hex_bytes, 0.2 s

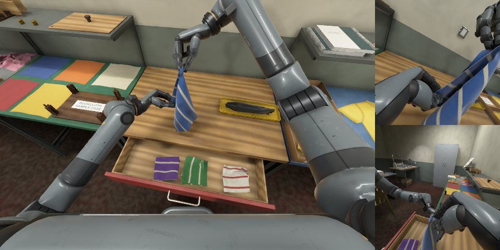R -15 277 429, -20 83 -51, -97 -11 20, 0, tips 15 40 124, 24 53 126, 6 51 125, -14 43 56. L -65 449 429, 91 41 -1, -1 0 -100, 0, tips 17 -42 122, 24 -55 124, 6 -53 123, -13 -40 59. Base. Head 0 55. Camera 1406, 0 82 57, 100 0 0

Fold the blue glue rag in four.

800800800800800800FF1800800800800800800800800800800800800800800800800800800FFF8008008008008008008008008007FF7F37E4800800800800800
